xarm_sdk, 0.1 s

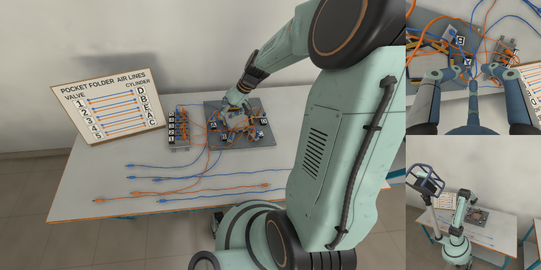R 462 64 988, -3 33 -94, 28 91 30, 33, tips 0 -25 147, 21 13 147, -21 12 147. Base. Head -5 60. Camera 35 204 1551, 50 -4 -87, -9 -100 0
arm.set_servo_cartesian([461.7, 63.9, 988.3, 162.1, -6.9, 165.3])
arm.set_gripper_position(199)
arm.move_thumb(0.0, -24.5, 146.9)
arm.move_index(21.1, 12.6, 146.6)
arm.move_middle(-21.4, 12.5, 146.8)
base.move(0.0, 0.0, 0.0)
head.move(-5.0, 59.9)

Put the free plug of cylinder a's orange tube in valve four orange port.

arm.set_servo_cartesian([436.5, 99.6, 987.9, 158.3, -15.3, 152.0])
arm.set_gripper_position(198)
arm.move_index(20.9, 12.5, 146.5)
arm.move_middle(-21.6, 12.8, 146.7)
base.move(0.0, 0.2, 0.0)
